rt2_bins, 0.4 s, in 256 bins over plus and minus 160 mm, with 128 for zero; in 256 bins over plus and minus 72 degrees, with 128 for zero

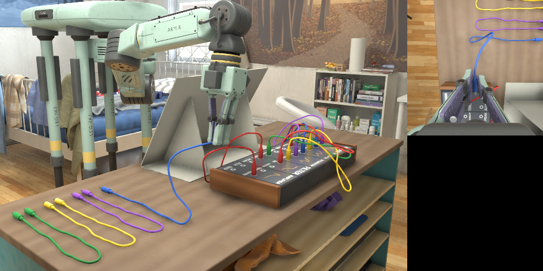R 812 -275 157, -1 -17 -99, -100 -1 1, 11. Base. Camera 1338 -927 368, -64 73 -24, 76 65 0

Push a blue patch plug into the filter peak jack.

0 129 129 128 128 128 128 235 128 128 128
